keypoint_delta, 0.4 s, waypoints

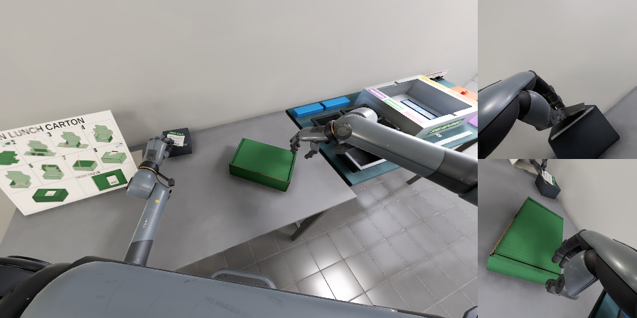R 241 511 428, 0 100 1, -80 0 60, 32, tips 17 23 123, 26 71 125, 6 71 124, -15 71 121. L -290 537 497, 8 57 81, -5 82 -57, 0, tips 17 -43 122, 24 -54 124, 6 -53 124, -13 -50 120. Base. Head 8 52. Camera 1445, 0 79 61, 100 0 0

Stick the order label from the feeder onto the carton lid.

R500500500504500497497500502t500500500i500500500m500500500r500500500 L492441533500499499500499499t501493498i499505498m500502499r500500500
